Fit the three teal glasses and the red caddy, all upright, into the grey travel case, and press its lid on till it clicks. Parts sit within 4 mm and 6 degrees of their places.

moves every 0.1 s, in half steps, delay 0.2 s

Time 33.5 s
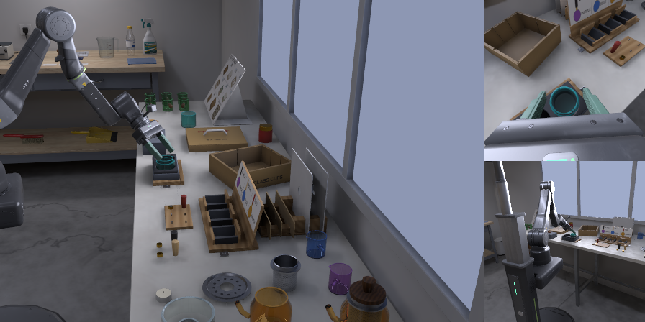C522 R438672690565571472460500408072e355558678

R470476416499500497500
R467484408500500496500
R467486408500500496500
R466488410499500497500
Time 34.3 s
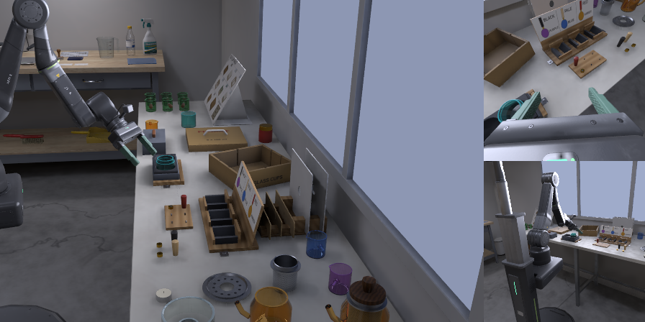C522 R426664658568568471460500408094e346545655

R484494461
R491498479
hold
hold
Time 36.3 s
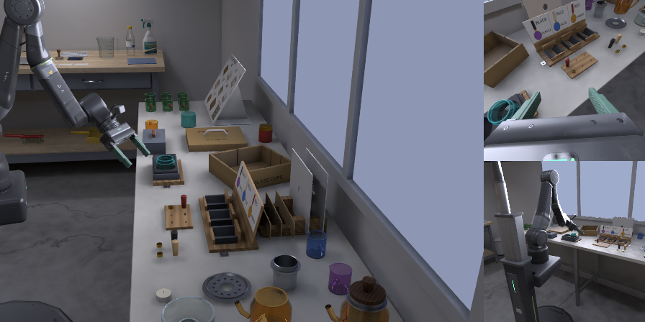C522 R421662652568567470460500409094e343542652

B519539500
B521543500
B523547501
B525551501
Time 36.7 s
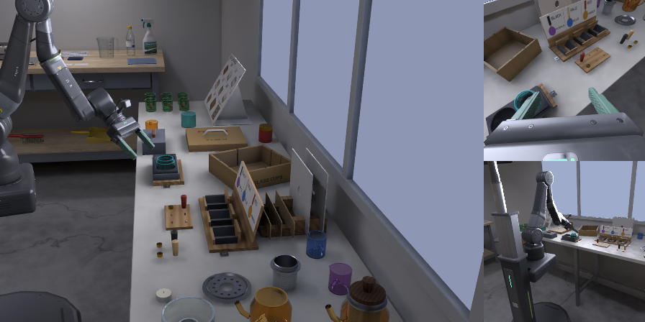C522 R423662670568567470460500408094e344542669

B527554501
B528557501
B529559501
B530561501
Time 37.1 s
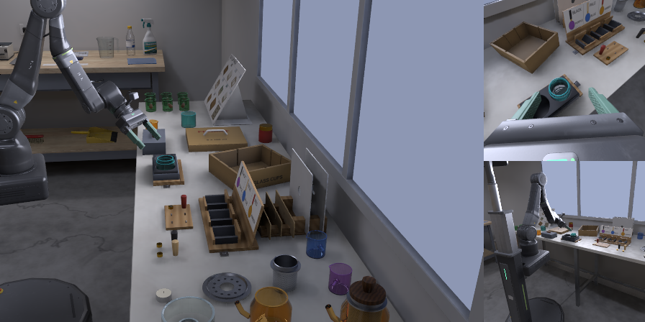C522 R425662696568567471460500408094e346542693

B531563501
B531565501
B532566501
B532567501
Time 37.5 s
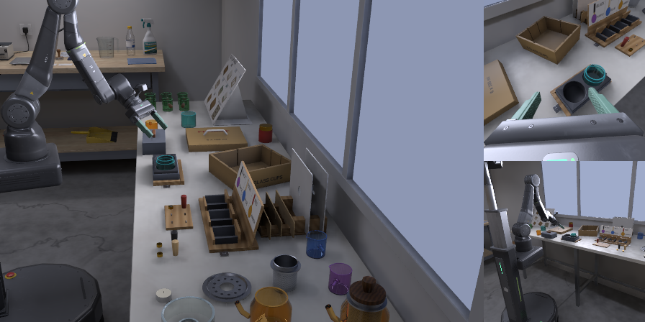C522 R427662726568567471460500408094e349542723

B532566501
B532566501
B532565501
B532564501
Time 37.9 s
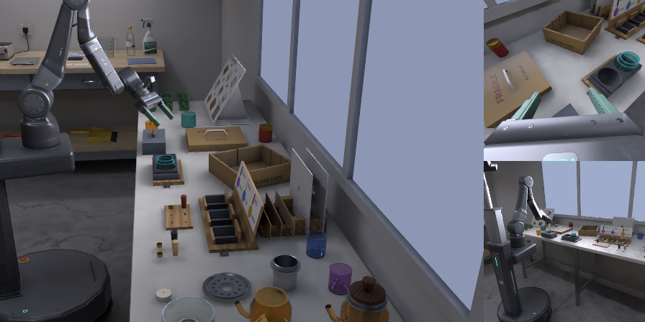C522 R429662759568567471461500408094e351542756

B531563501
B530561501
B528558501
B527555501
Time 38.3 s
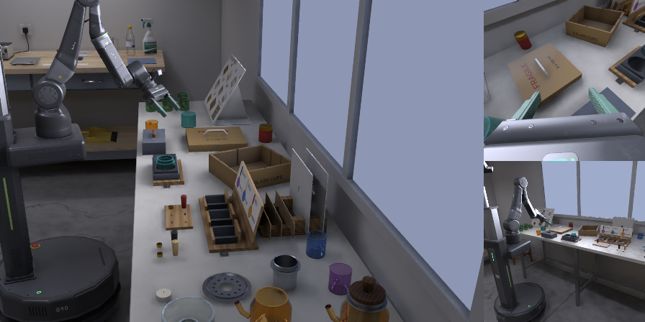C522 R431662790568567471461500408094e353542787

B526553500
B524550500
B522546501
B520541501
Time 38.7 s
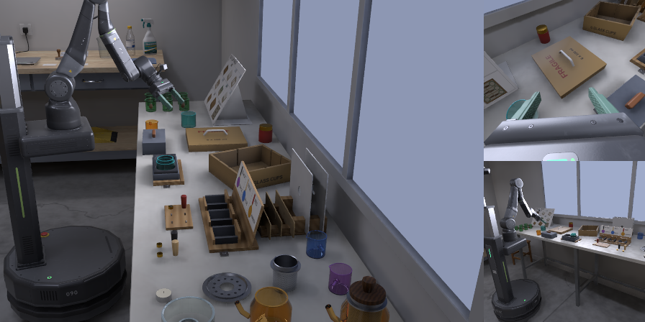C522 R433662817568567471461500408094e355542814

B518537501
B516533500
B514528500
B511523500
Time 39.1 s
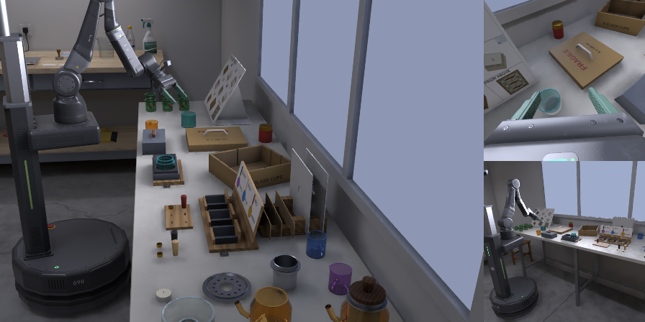C522 R434662837569567471461500408094e356542835

B509518501
B506513501
B504508500
hold
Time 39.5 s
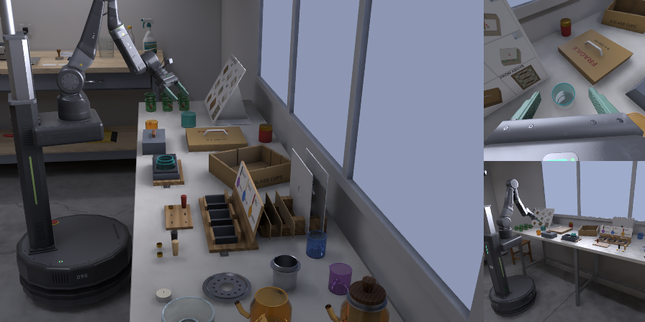C522 R435662848569567471461500408094e356542847

hold
hold
hold
hold
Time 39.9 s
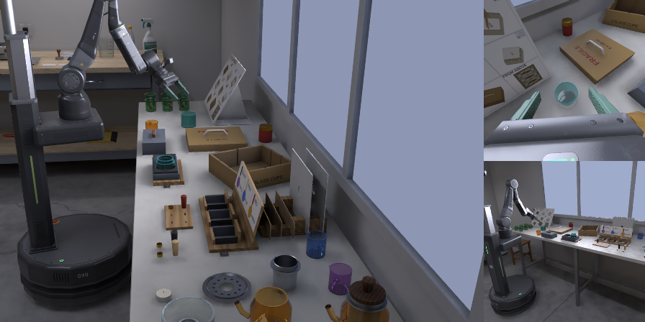C522 R435662849569567471461500408094e357542849

R501512507
R505528515
R509542521
R510548524500502500500
R506544522
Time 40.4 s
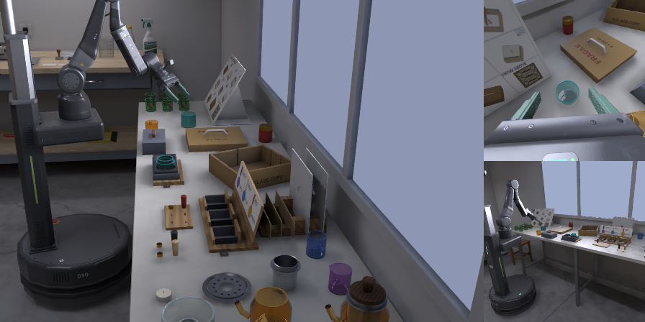C522 R435665851569567471461500408094e360544850

R504530517
R501514507
hold
hold
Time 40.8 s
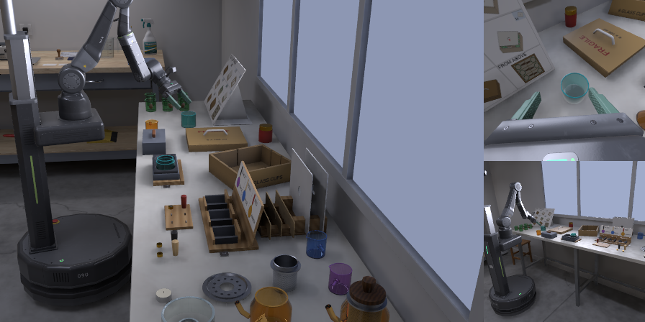C522 R437674855568567471460500408094e369550855

hold
hold
R495498485
R493498469
R493498465
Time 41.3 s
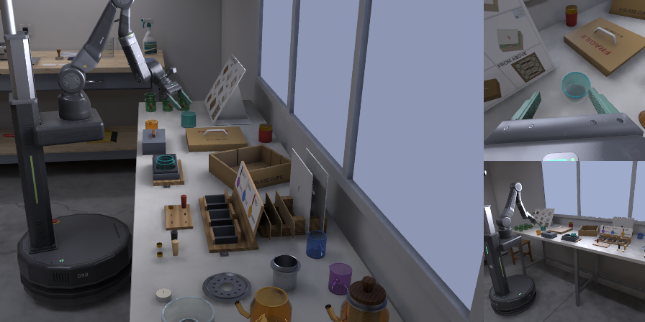C522 R437675855568567471460500408094e370551855

R493498469
R494498482
R496500494
hold
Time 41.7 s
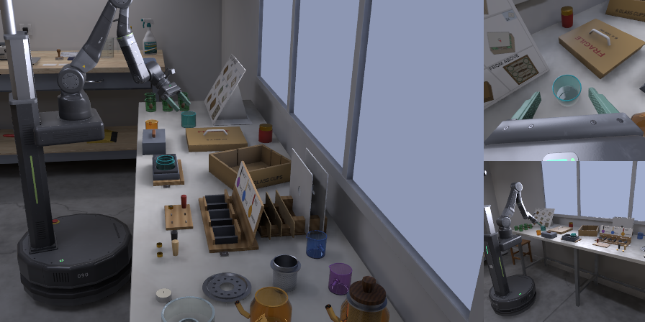C522 R436675849568567471461500408094e370550850

hold
hold
R513514495
R527528487498500499486
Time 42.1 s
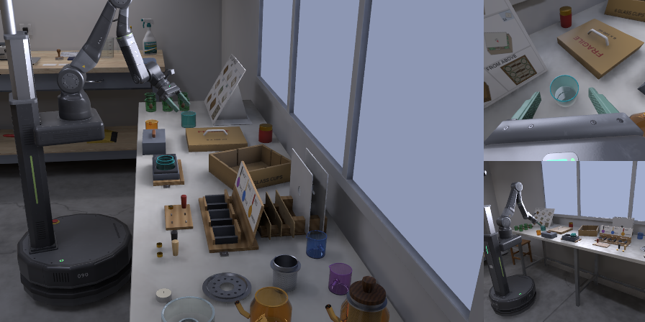C522 R436675848568567471460500408094e370550849

R532532485
R529528488
R516516494
hold
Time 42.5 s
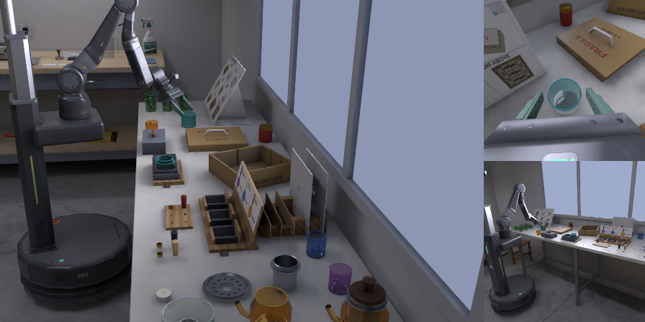C522 R442681846568567470460499408080e376554848

hold
R498498499500500500486
hold
hold
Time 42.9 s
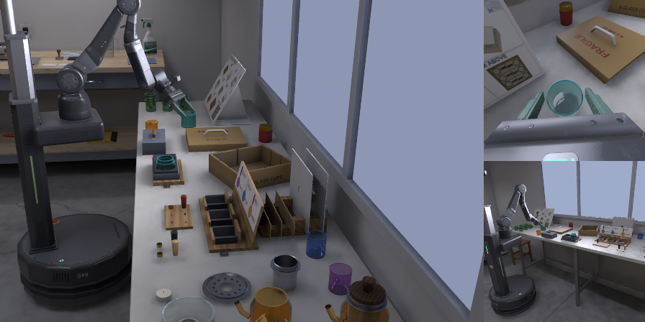C522 R443682845568567470460500408070e379556848

hold
R498476499500500500496
R498450495
R497424481500502500500
R499414461500506500500
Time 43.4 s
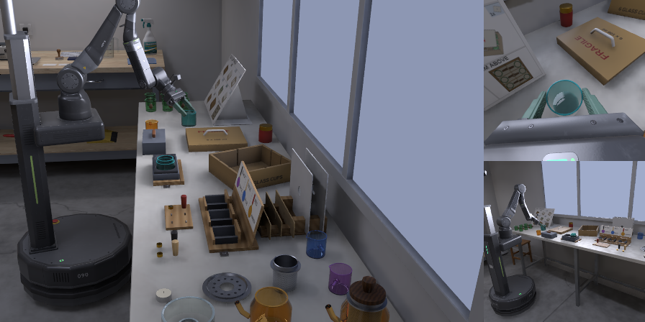C522 R444679845568567470461500408069e378555847

R502420434501516498500
R504436413501524498500
R504456398498532499500
R503472390498538499500
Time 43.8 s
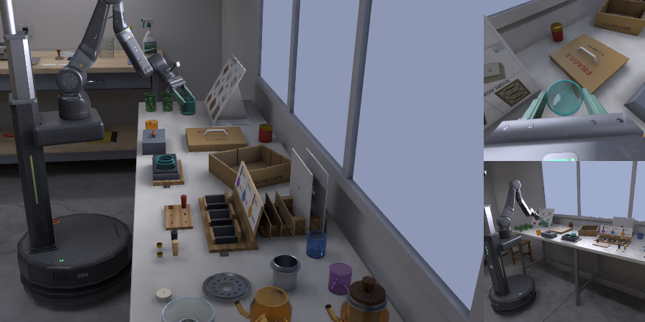C522 R444662834566567465453500412069e363545844

R503486389498538499500
R502494388497538501500
R502498388499540502500
R502500388500540500500
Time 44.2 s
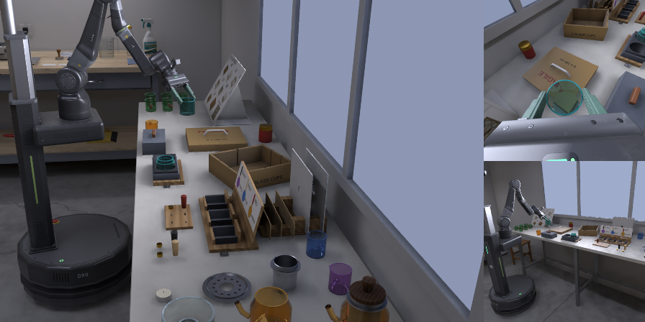C522 R445657810555567449432500427069e360544839

R499502389498538499500
R499502389498538499500
R501502390498538499500
R501502390498538499500
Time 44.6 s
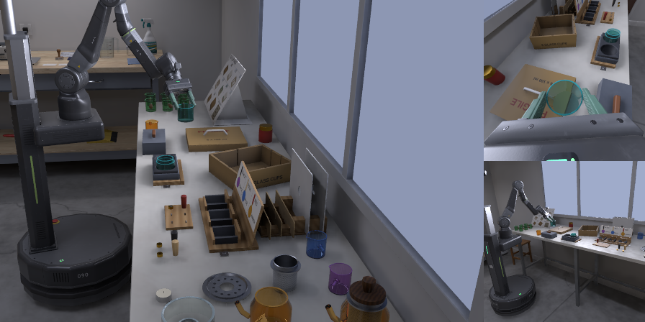C522 R445657786538567436414500449069e366547833

R501502390497538501500
R500502392497536501500
R500510396498530499500
R501520405498522499500
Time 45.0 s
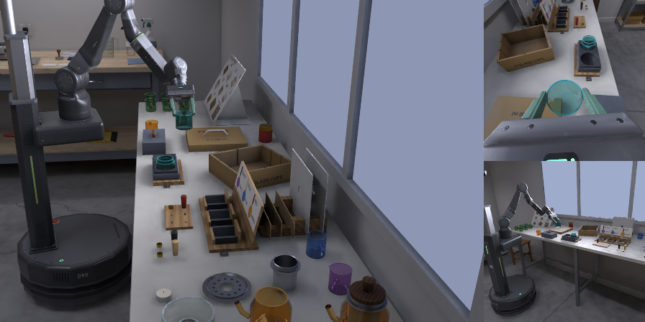C522 R446658762518567428403499475069e374553825

R500528433
R499528465498504499500
R499516487
R499504497
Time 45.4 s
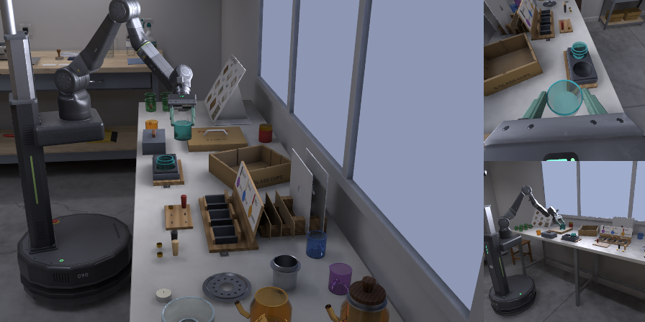C522 R446663744509567426401499487069e380560816

hold
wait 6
R491480490
R484464471
R473462445
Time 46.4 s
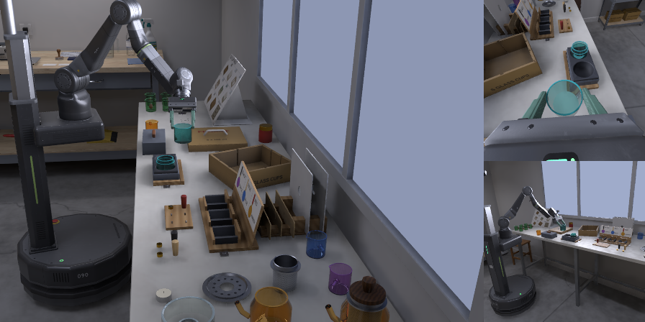C522 R447665743509566426401499488069e382562814

R466470425
R461480412
R460490409
R465504423500500500500
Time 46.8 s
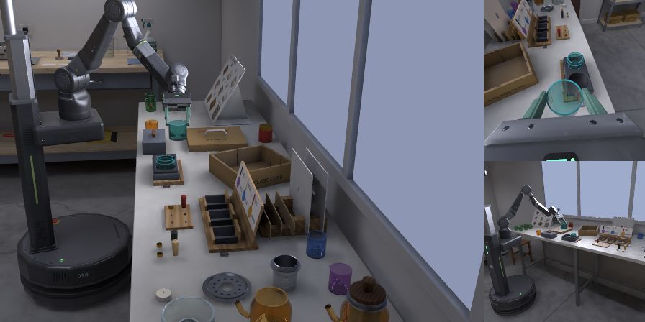C522 R442658732509567426401499488069e377559809

R474516439
R480526459
R487532475
R491534485
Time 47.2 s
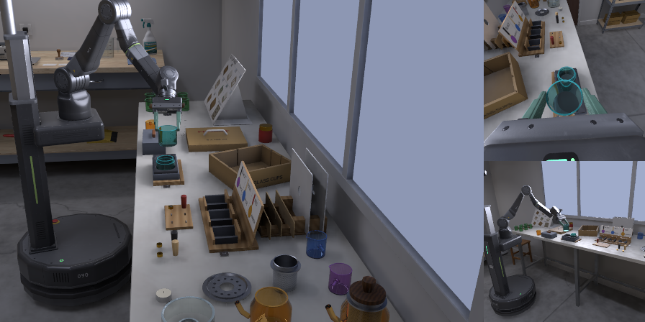C522 R435658717509567426401499488069e374561800

R494534493
R497528497
R498522499
R497522501
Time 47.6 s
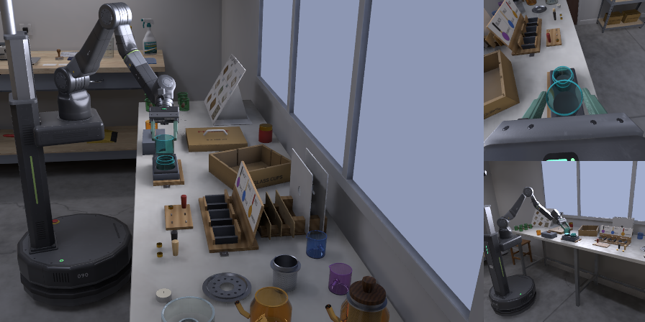C522 R433667711508567426401499488069e375565795

R497522503
R498532504
R499542502
R497540501
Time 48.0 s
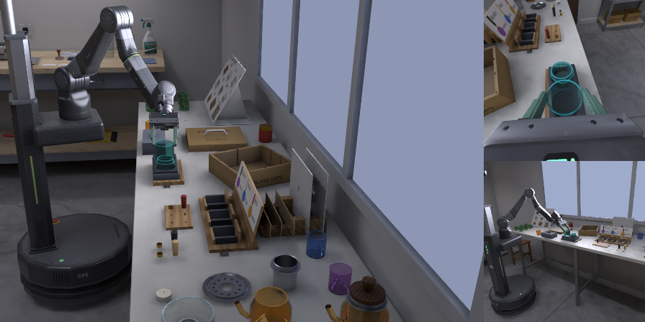C522 R433672711509567426401499488069e377568793

R497530501
R497514501
hold
hold
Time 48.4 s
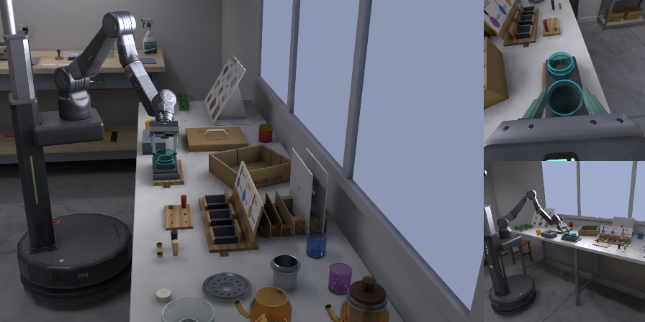C522 R433680711508567426401499488069e380573790

R499498502500500500515
hold
hold
R497498501
hold
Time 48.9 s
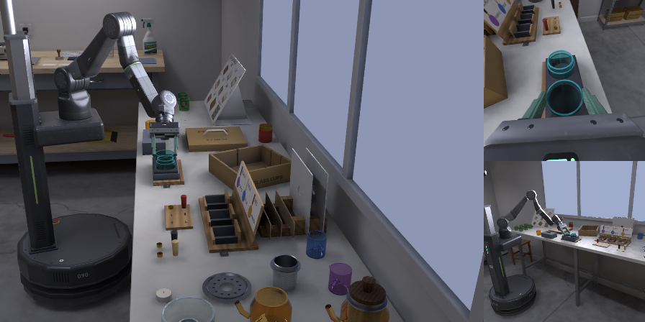C522 R433681711509567426401499488069e380573790

hold
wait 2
R499478502
R502456505
R515450521
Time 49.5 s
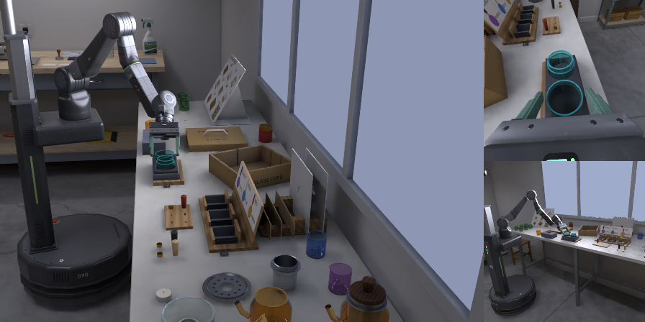C522 R433681711509567426401499488084e380573790

R533458540500500500496
R555470560500494500500
R573480574500488500500
R579488581500482500500
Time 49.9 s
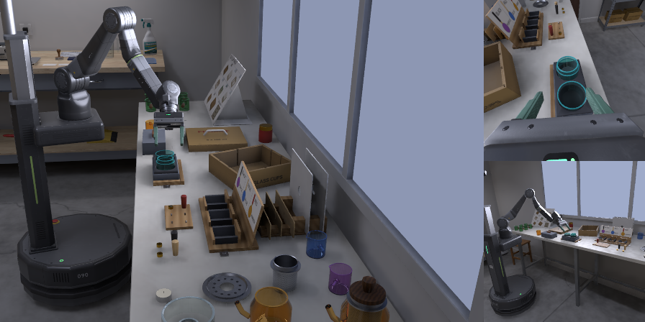C522 R438671716509567426401499487084e379568795

R580494583500476500500
R580494583500470500500
R582494584501468498500
R580494583501468498500
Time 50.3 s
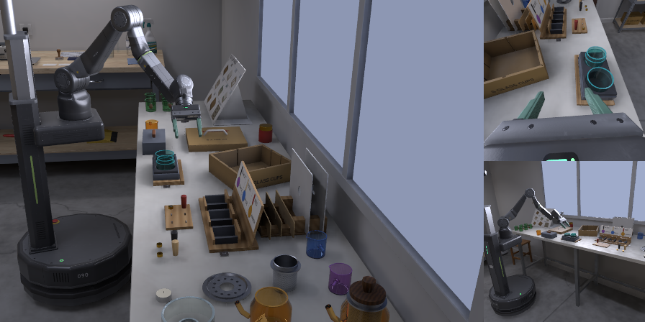C522 R456669734520567428404499472080e384568805

R579496585500468500500
R579496585500466500500
R581494586501466498500
R579492585501468498500
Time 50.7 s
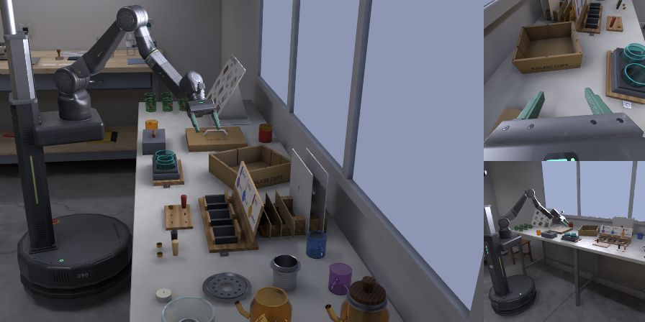C522 R474669752536567435413499450080e388569813

R579494585501468498500
R579494585500466500500
R579494585500466500500
R578492587501468498500
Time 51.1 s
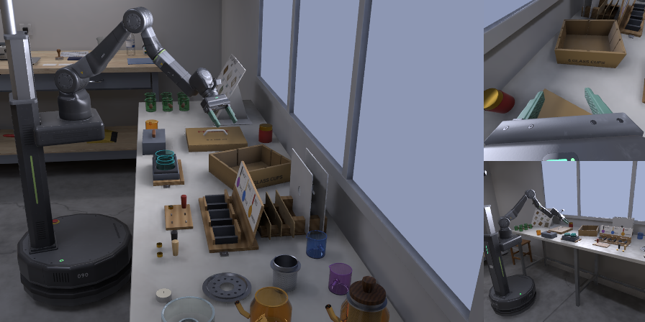C522 R492668771552567447428500430080e393571821

R578494587501468498500
R578494587500470500500
R576498586500472500500
R572502582501478498500
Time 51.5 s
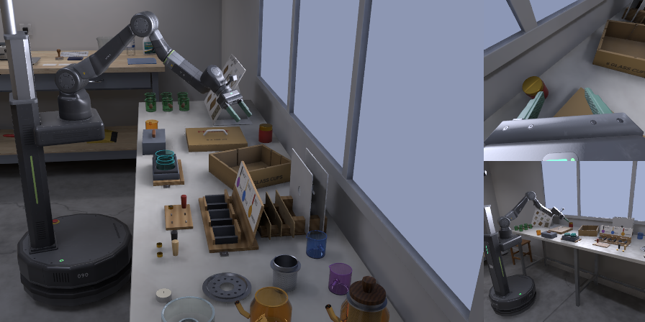C522 R510667790563567461447500415080e398576828

R565510573500486500500
R544522551500492500500
R523526529
R506516511
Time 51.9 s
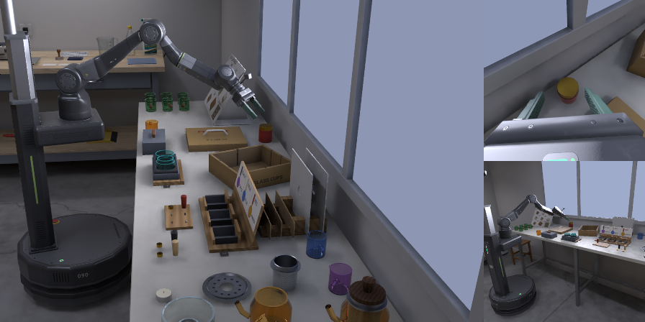C522 R525669806568567470460500408080e405586837

R500504504
hold
hold
R495496487
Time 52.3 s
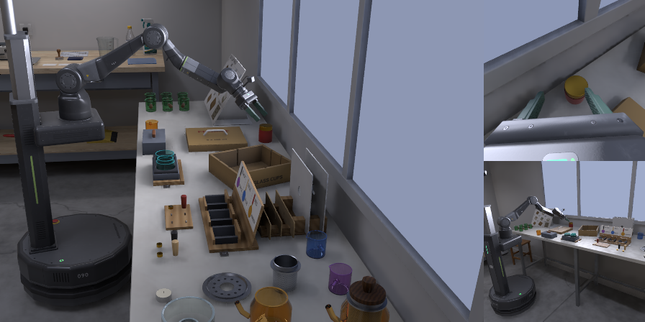C522 R527673809568567471460500408080e407590838

R494496474
R493498469
R493498475
R495498487
R495496496
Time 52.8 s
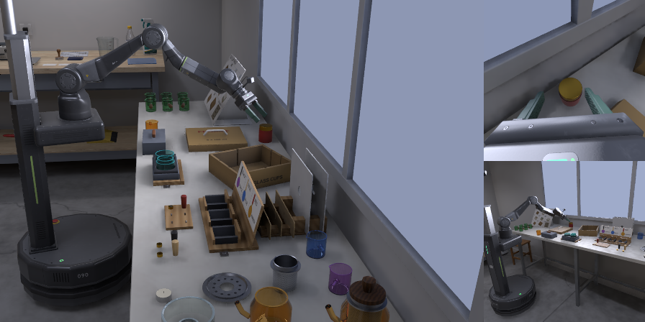C522 R527673804568567471460500408080e407590836

hold
hold
hold
R511510494
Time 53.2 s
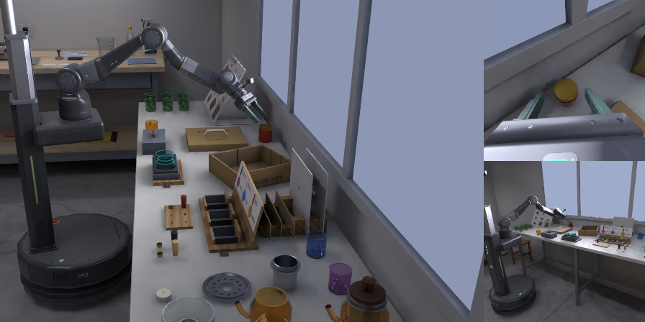C522 R526673802568567471460500408080e407590835

R523522488500500500487
R526528485
R521520487
R509510493
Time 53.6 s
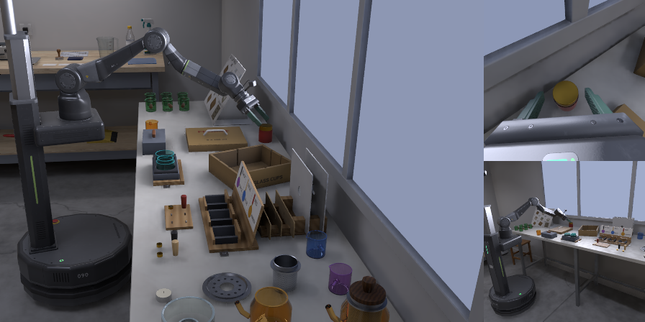C522 R530676800568567471460500408080e409594834

R501500498
hold
hold
R497498501498500499474
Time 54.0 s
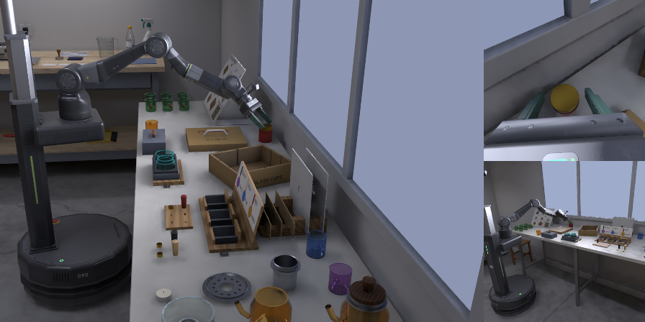C522 R532679799568567471460500408080e411599834

hold
hold
hold
R497498501500500500496
